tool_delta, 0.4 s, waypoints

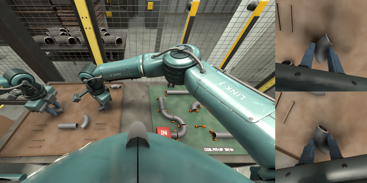R -171 447 291, 0 100 0, -78 0 62, 29. L -407 447 265, 0 100 0, 6 0 100, 29. Base. Head 0 49. Camera 472, 0 75 66, 100 0 0

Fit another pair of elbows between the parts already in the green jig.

R501500500500500500472 L500500500500500500472 B500500500
